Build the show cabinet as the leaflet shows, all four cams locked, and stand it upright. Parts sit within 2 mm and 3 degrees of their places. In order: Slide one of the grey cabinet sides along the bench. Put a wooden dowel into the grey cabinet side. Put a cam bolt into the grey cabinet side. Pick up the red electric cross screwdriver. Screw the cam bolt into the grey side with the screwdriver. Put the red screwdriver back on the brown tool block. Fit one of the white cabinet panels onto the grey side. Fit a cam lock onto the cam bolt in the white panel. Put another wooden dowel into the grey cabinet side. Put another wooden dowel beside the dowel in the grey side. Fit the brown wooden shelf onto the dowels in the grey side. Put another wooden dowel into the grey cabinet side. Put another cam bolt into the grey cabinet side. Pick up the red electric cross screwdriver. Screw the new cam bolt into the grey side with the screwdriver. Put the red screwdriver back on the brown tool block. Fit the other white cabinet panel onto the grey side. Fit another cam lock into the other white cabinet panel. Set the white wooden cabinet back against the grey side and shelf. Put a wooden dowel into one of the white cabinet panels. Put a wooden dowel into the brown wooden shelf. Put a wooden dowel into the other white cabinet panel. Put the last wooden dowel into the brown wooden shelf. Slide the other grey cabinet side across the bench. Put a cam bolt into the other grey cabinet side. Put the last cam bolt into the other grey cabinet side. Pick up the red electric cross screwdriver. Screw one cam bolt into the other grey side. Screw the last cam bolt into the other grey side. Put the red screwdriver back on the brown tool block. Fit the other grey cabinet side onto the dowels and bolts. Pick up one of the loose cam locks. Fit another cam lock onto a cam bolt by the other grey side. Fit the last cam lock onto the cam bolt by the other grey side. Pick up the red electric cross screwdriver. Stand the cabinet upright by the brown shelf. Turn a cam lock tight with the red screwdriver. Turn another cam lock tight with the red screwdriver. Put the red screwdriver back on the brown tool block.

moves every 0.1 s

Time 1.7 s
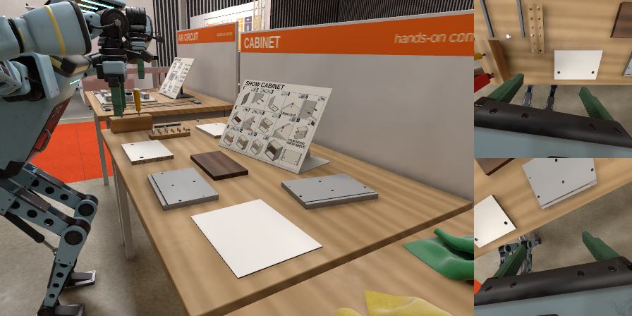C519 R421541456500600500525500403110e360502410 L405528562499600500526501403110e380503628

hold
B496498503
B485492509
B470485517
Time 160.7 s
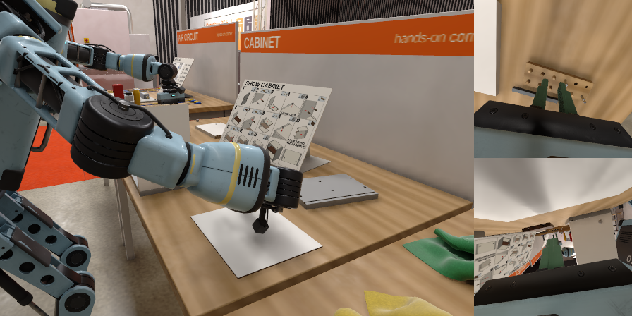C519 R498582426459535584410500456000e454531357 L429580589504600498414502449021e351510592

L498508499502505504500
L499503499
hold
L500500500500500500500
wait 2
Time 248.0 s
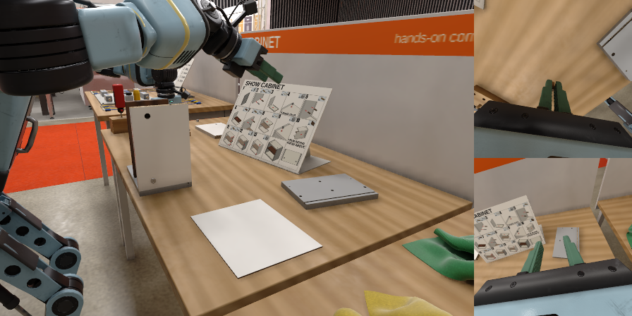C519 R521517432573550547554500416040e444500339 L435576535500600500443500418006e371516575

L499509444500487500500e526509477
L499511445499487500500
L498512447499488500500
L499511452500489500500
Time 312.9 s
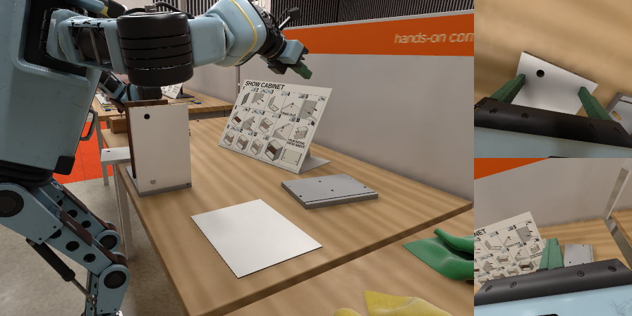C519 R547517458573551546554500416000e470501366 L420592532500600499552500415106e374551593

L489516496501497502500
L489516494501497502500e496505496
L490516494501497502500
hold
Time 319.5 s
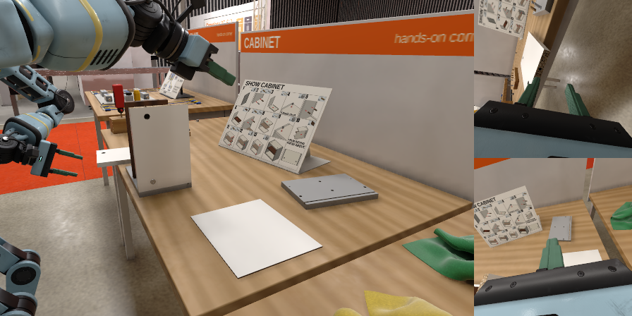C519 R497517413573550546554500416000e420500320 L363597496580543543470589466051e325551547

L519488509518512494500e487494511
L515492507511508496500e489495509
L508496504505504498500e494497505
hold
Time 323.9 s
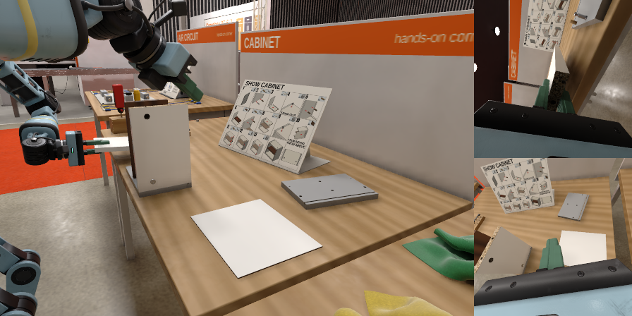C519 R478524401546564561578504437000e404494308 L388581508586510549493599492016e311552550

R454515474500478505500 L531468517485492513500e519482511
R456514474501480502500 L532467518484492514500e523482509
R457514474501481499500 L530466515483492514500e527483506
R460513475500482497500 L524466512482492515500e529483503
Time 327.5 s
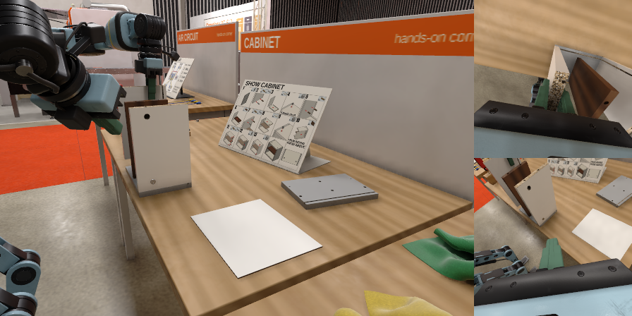C519 R447535381514565575598499482000e375488297 L431541494493600496547500412016e369494537

hold
hold
L500502501
L501506501
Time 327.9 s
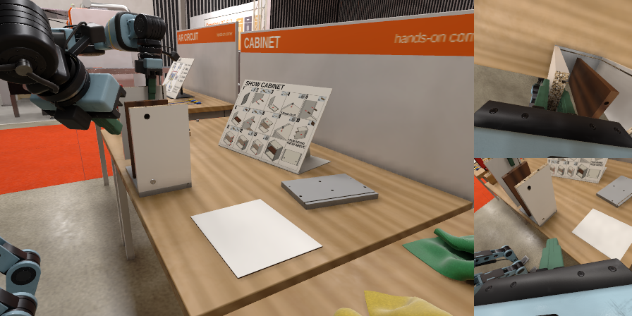C519 R446535381514565575598499482000e375488297 L431542494493600496547500412016e369494537

L500508500
L500508500
L499510500
L500511500
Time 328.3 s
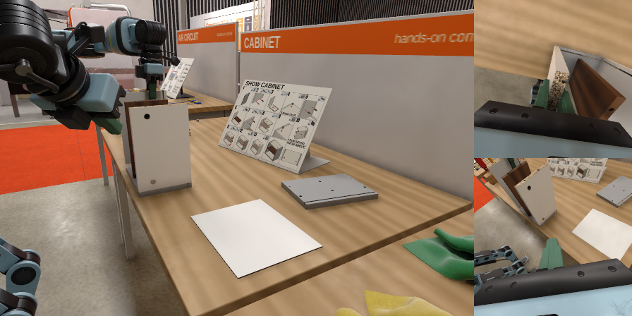C519 R446535381514565575598499482000e375488297 L431545494493600496547500411016e369496537

L500509500
hold
hold
L500503501
L500501501
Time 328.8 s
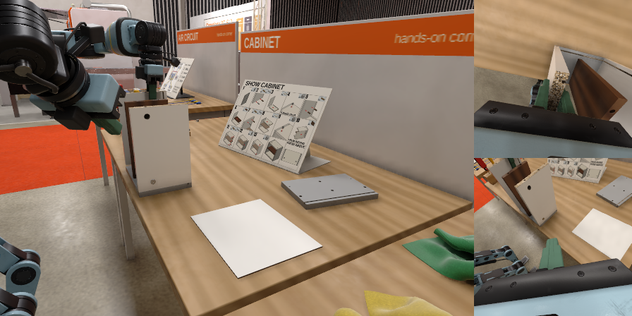C519 R446535381514565575598499482000e375488297 L431545494493600496547500411016e369497537

L500500500
hold
hold
L499501500500500500515
L499501500500500500514
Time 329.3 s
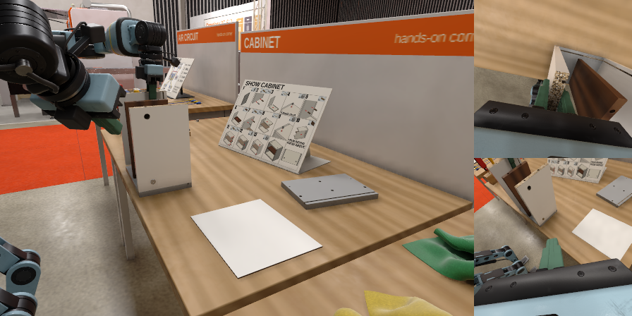C519 R446535381514565575598499482000e375488297 L431546494493600496546500411021e369497537

hold
hold
L500507500e500500500
L501519500e500506500
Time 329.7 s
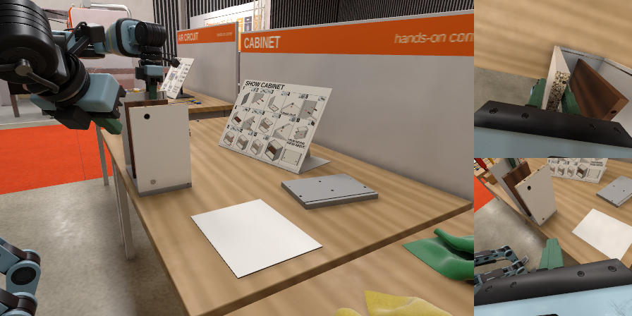C519 R446535381514565575598499482000e375488297 L431547494493600496547500411030e369497537

L501525501
L500524500
L500518500
L499517500
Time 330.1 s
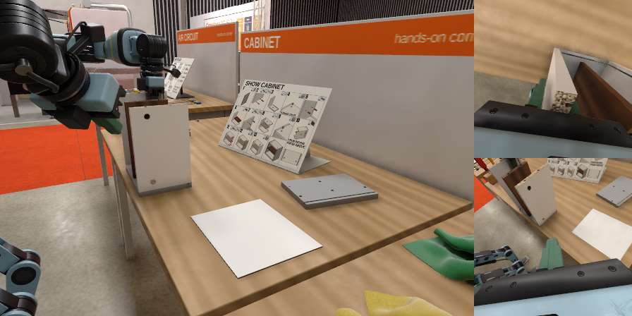C519 R446535381514564575598499482000e375488297 L431554494494600496547499412030e369501537

L498522500
L498525500
L497525500
L496523500
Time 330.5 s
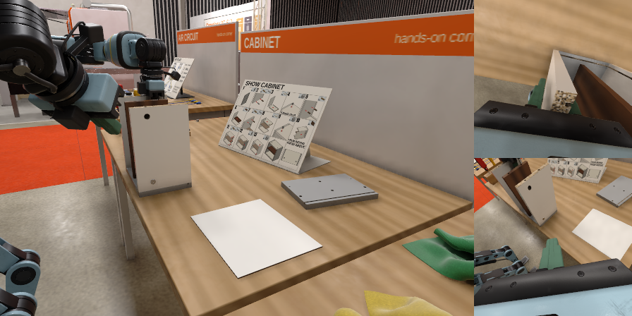C519 R446535381514564575598499482000e375488297 L432557494497600497547499412030e369502537

hold
hold
L496511499499500505510
L496498499
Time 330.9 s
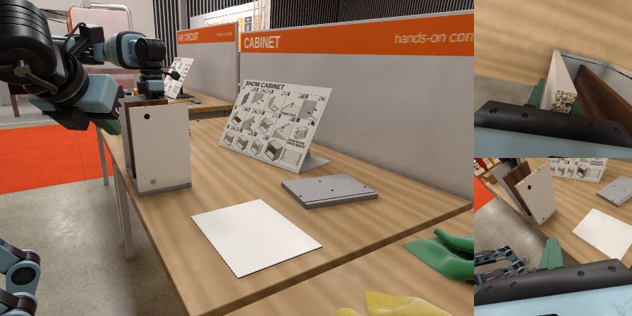C519 R446535381514565575598499482000e375488297 L432557495495600498547500412039e369503538

L496479499e502487499
L498458499e500476500
L499447499e501472498
L499449499e501474497
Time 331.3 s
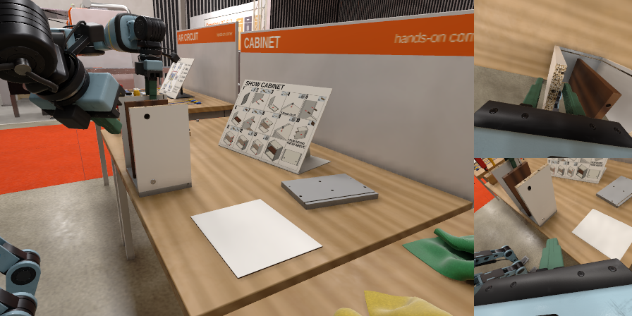C519 R446535381514564575598499482000e375488297 L431542494494600497547500412040e369494537

L500460500e502479496
L500471500e500484497
L500485499
hold
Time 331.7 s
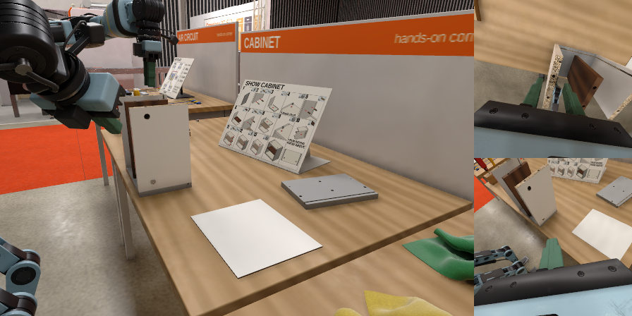C519 R446535381514565575598499482000e375488297 L431529494493600496547500412040e370487536

hold
hold
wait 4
L500501501
hold
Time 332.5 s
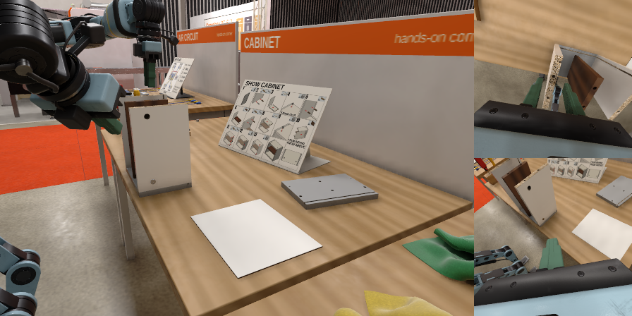C519 R446535381514565575598499482000e375488297 L431529494493600496547500412040e370488536

L500501500
hold
hold
L503496506500497499500
L506493513500494498500
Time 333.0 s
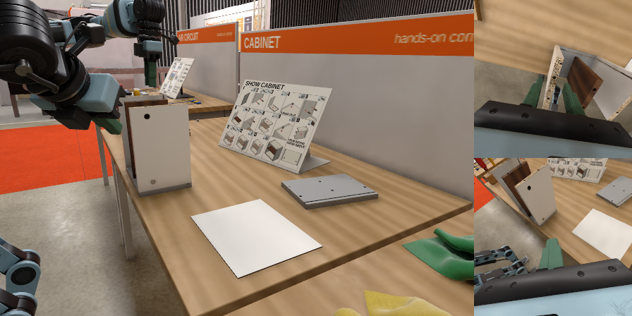C519 R446535381514565575598499482000e375488297 L431529495493600496548500412040e369487536

L511492525501490496500
L514495536503486495500
L515505544504483494500
L514517547504482494500
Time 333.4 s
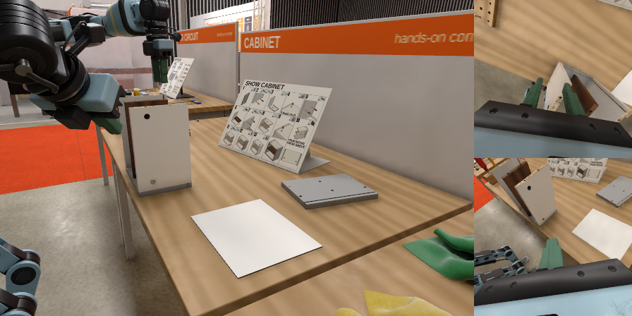C519 R446535381514565575598499482000e375488297 L437529512502600500567499425040e366486540

L511526548504482495500
L508528548505483495500e489510515
L504529547506484495500e489509515
L501529547506484496500
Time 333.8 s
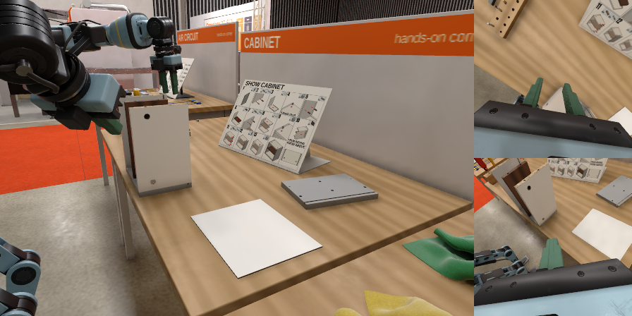C519 R446535381514565575598499482000e375488297 L440541532507599509583499444040e362491546

L498530548506485496500
L495530548507486496500
L492531547507486497500
L491531545507487497500e488511511
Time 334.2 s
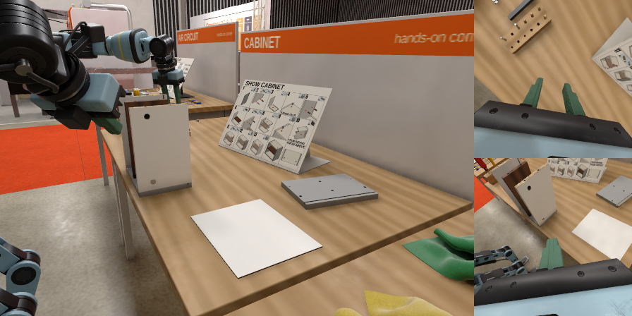C519 R446535381514565575598499482000e375488297 L437554553509597521593499464040e356498552

L489534542507488498500
L488537537506490498500
L488540531506491499500
L489539527505493499500
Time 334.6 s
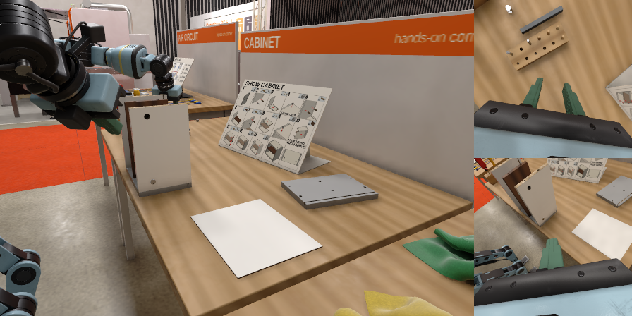C519 R446535381514565575598499482000e375488297 L432570568507595531597500478040e352504555

L493530518504495499500
L496518512502497499500
L498508505
hold
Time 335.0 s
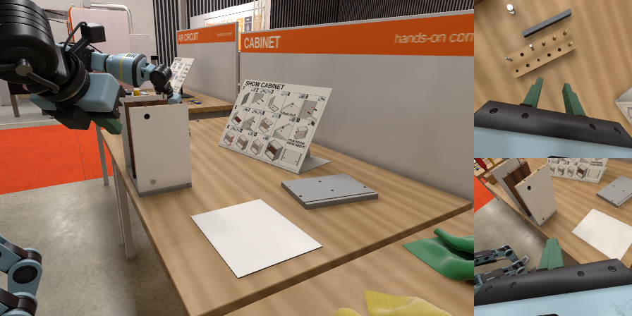C519 R446535381514565575598499482000e375488297 L430577573506594533598500481040e351509555

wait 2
B501501499
B503504498
B507507496
B510511493
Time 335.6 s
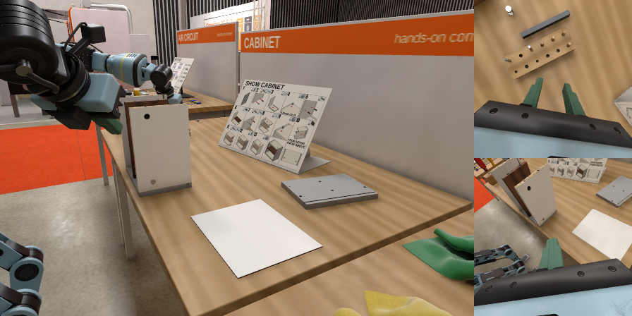C519 R446535382515564575598499481000e375488298 L431577573507594533598500481040e352509557

B514516490
B517520488
B520523486
R500500501 B522525484
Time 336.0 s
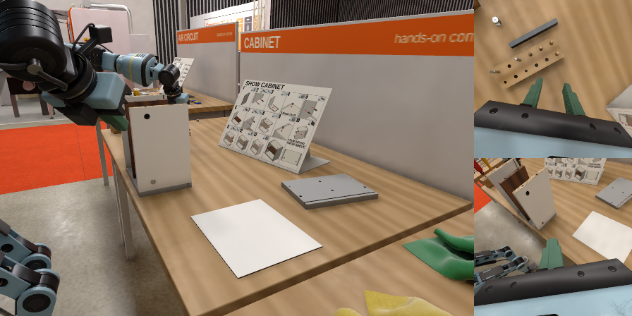C519 R447535388517564574598499478000e373488307 L439577580508594533597500477040e359509566

B525528483
B527531481
B529533480
B531535478
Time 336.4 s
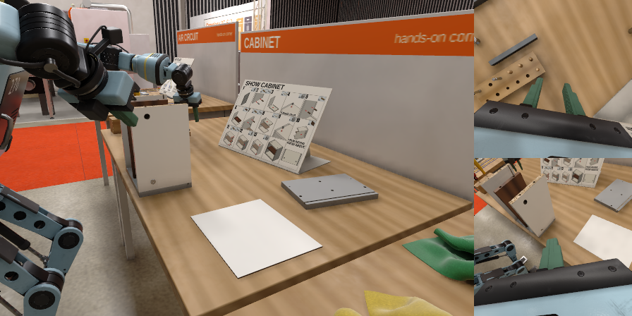C519 R449535397522564573596499472000e370488321 L451577590510594532596500472040e371509580

B532536477
B533537477
B534538477
B534538476
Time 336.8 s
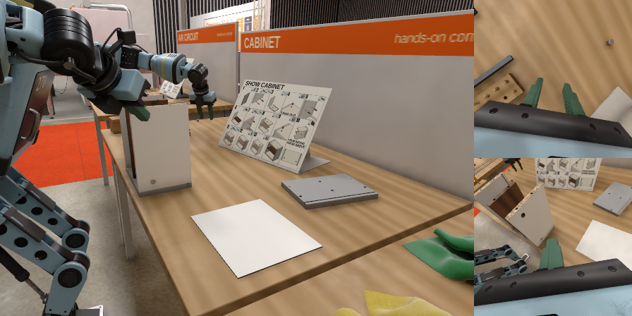C519 R452535409527564572594499466000e368488338 L468577601512594532594500465040e387509597

B534538476
B534537477
B533536478
B531535478
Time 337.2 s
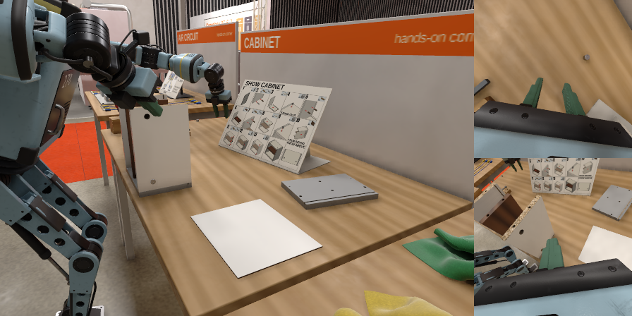C519 R456535421531565570591499459000e367488356 L485577611514594531591500459040e404509613

B529533479
B527531480
B525529482
B523526484
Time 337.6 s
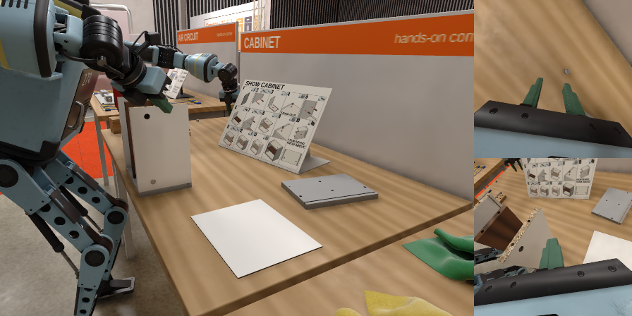C519 R459535429535565568589499455000e367488370 L498577617516594530589500454040e419509625

B520522486
B517519488
B514516491
B510512493
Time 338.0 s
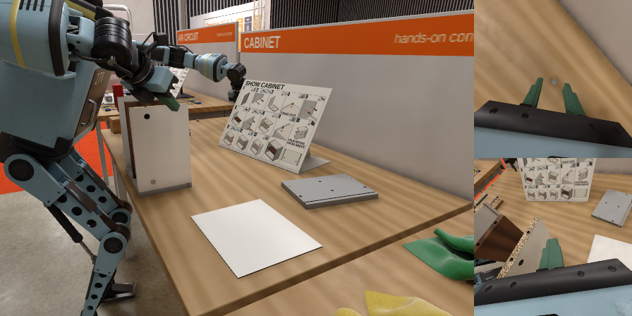C519 R463535436538565566587499451000e368488380 L510577623517594529587500450040e429509632

B507508495
hold
hold
hold
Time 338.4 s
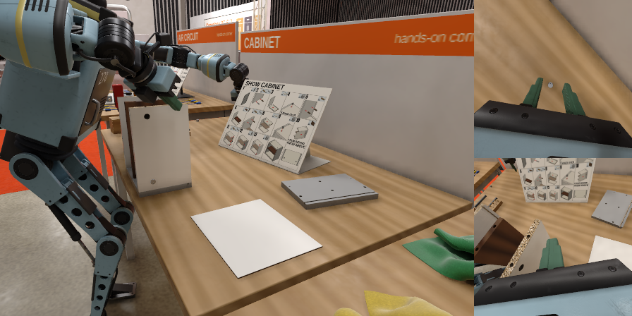C519 R463535437539565566587499450000e368488382 L512577623517594529586500449040e432509634

hold
hold
L500502500500500500486
L500508499
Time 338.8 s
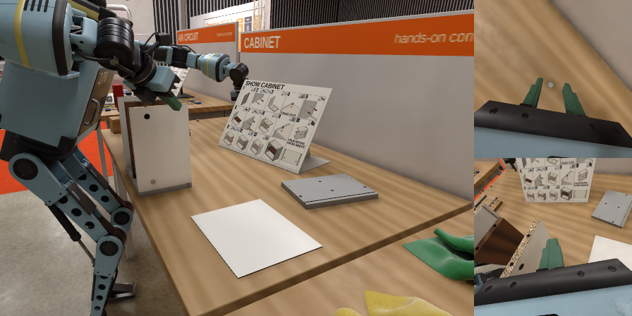C519 R463535437539565566587499450000e368488382 L512578623517594529586500449036e432509634

L500515499
L500519499
L500518499
L499512499
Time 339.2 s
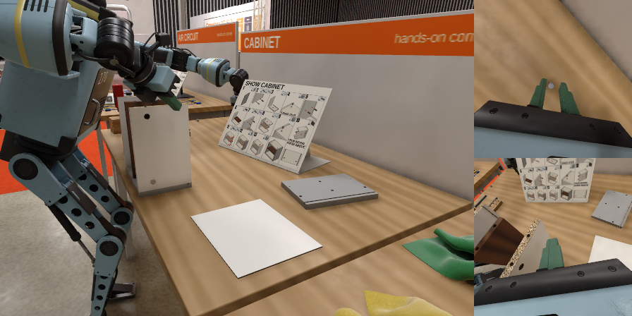C519 R463535437539565566587499450000e368488382 L512584623517594529586500449026e432513632

hold
hold
hold
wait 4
L500499500
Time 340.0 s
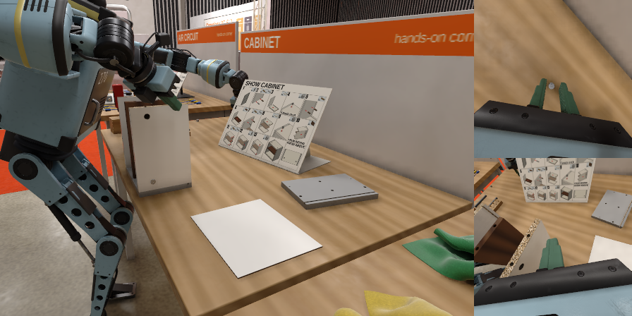C519 R463535437539565566587499450000e368488382 L512586623517594529586500449026e432513632

hold
hold
hold
L499509499
L499517498501499500500
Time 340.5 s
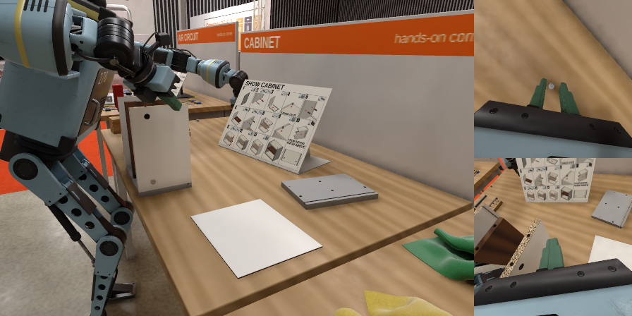C519 R463535437539565566587499450000e368488382 L512586623517594529586500449026e432514632

L500521498
L501517498
L499510499
L500503500
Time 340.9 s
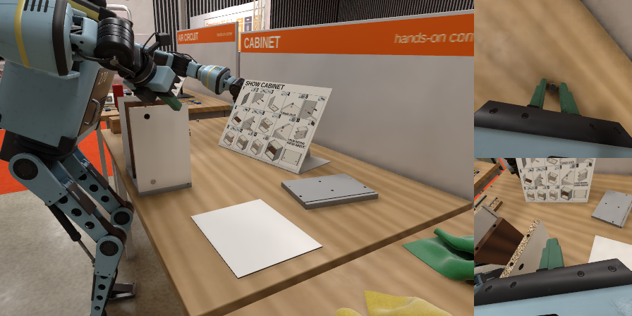C519 R463535437539565566587499450000e368488382 L511594622517594530587500450026e432518629

hold
hold
L500501500
L500502500
hold
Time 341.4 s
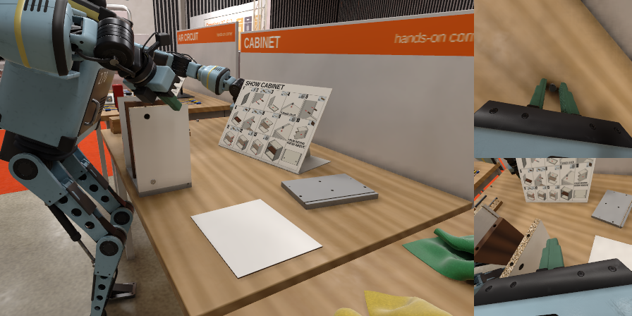C519 R463535437539565566587499450000e368488382 L511594622517594530587500450026e432518629

hold
L500500499
hold
hold
hold
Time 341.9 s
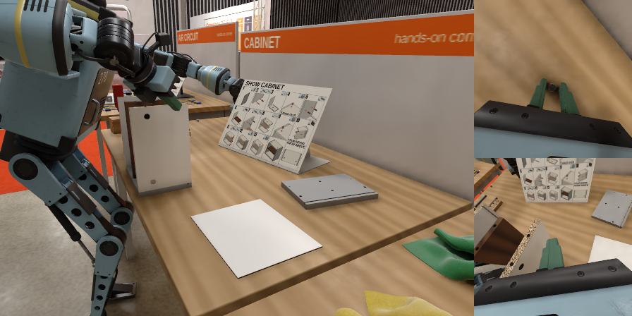C519 R463535437539565566587499450000e368488382 L512594622517594530587500450026e432518628

L500500500499500500474
hold
hold
hold
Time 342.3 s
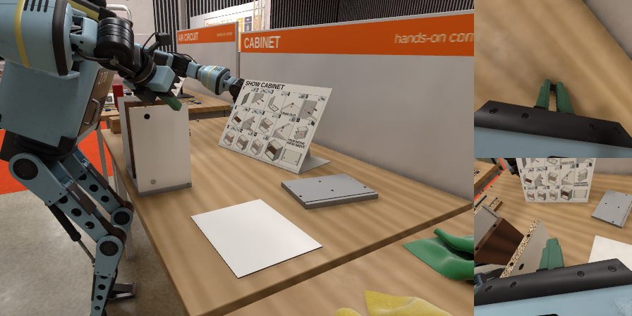C519 R463535437539565566587499450000e368488382 L512594622517594529587500450013e432518629

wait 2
L500495500
L500488500
L500476500e500485508
L500466501e500479510
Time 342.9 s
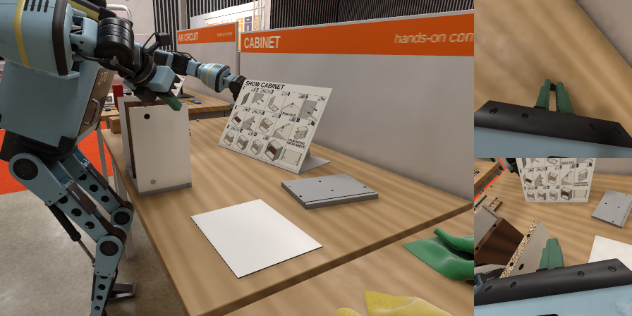C519 R463535437539565566587499450000e368488382 L511591622517594529587500450013e432515631

L500455500
L500447500
L499442500
L499441500e499471507
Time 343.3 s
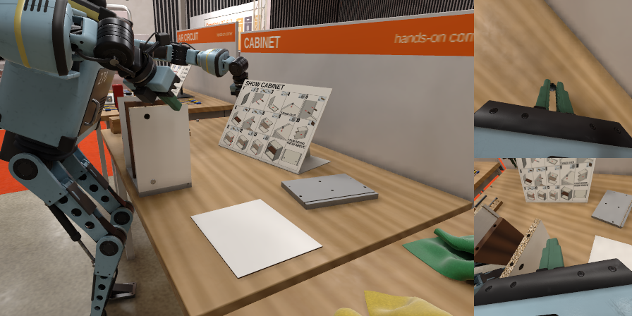C519 R463535437539565566587499450000e368488382 L512567622517594529587499450013e431505635

L500442500e499470504
L500446500e499473502
L500460500
L500474500
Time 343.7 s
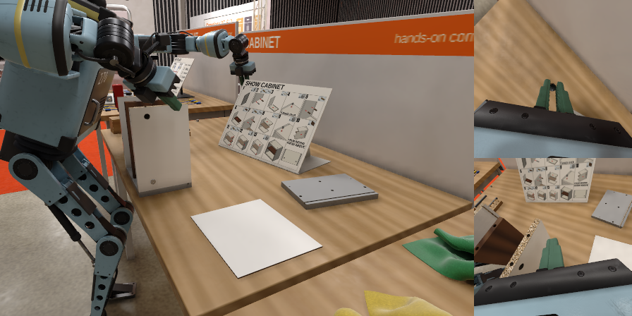C519 R463535437539565566587499450000e368488382 L512547622517594529587499450013e431494637

L500488500
hold
L500500500
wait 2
B499498501
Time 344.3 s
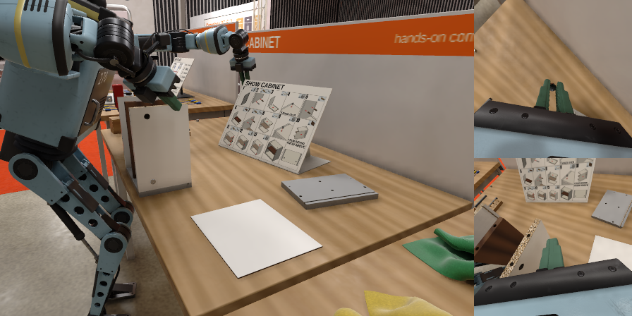C519 R463535437539565566587499450000e368488382 L511542622517594529587500450013e431492636

B498496502
B497493503
B497491503
B496488504
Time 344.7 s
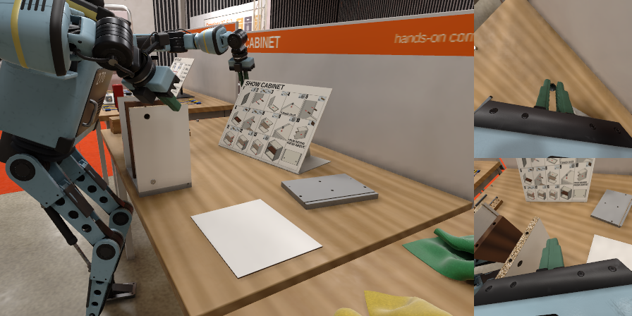C519 R463535435538565566587499451000e368488379 L510542620517594529587500451013e429492634

B494485506
B493482507
B492480508
B491478509
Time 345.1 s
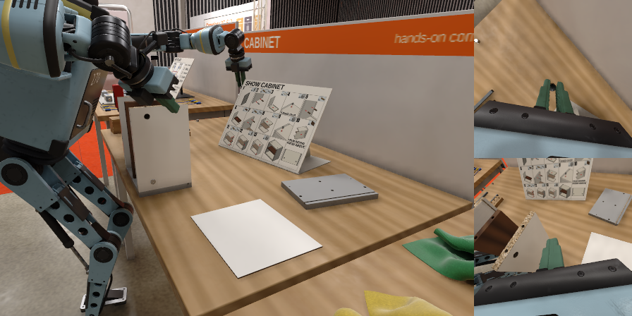C519 R463535430537565567588499452000e370488372 L506542616516594530588500452013e426492628

B491475510
B490473511
B489471512
B488470512
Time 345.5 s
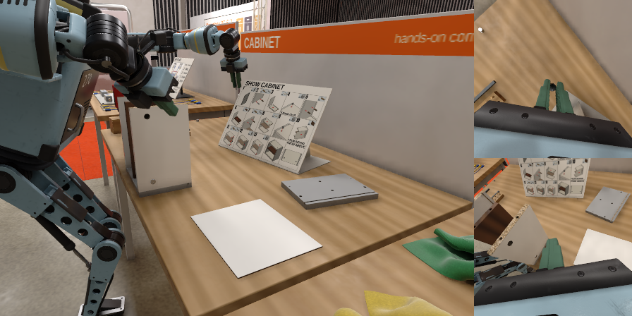C519 R464535420534565568590499456000e372488360 L500542607515594530590500456013e420492618

B488468513
B487466514
B486464514
B486463514
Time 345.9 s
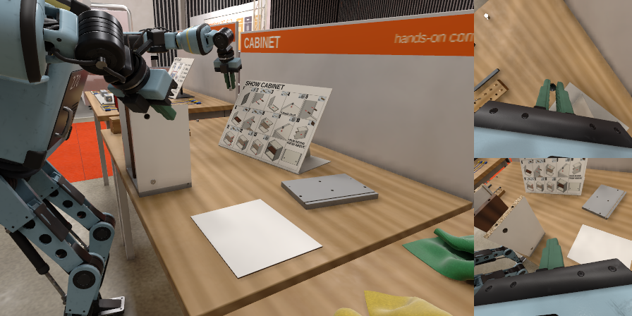C519 R465535409531565570591499459000e375488346 L493542598514594531591500459013e412492605

B486462515
B486461516
B485461516
B485460516
